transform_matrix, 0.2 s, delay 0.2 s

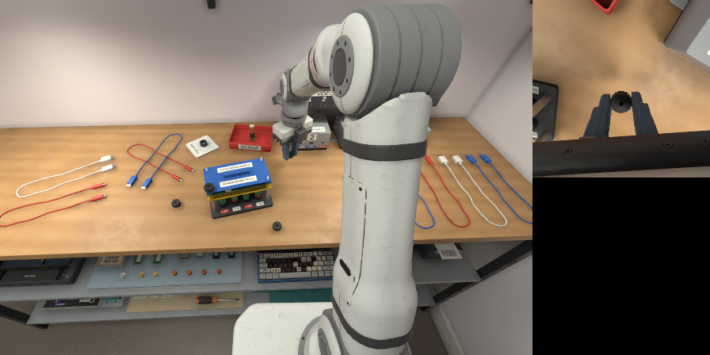R 570 66 63, 1 0 -100, 56 -83 1, 24. Base. Camera 3 149 582, 67 -1 -74, -1 -100 0
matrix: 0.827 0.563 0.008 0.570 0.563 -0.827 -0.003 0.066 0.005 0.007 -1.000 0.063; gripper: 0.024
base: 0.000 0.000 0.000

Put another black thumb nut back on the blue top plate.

matrix: 0.180 0.984 0.005 0.559 0.984 -0.180 -0.003 0.079 -0.002 0.006 -1.000 0.134; gripper: 0.018
